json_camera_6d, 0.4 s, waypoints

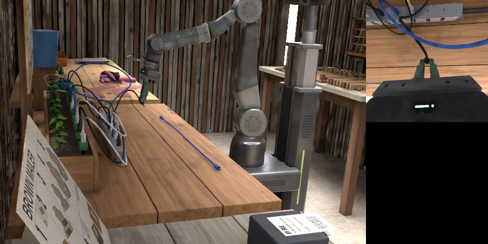R -161 -93 1745, -26 95 15, -34 -24 91, 13. Base. Camera 1275, 5 -97 -25
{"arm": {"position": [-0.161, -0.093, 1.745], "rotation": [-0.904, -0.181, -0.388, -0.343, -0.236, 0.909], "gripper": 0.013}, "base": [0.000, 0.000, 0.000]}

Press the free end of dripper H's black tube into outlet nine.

{"arm": {"position": [-0.257, -0.092, 1.781], "rotation": [-0.611, -0.503, -0.612, -0.597, -0.216, 0.773], "gripper": 0.000}, "base": [0.000, 0.000, 0.000]}
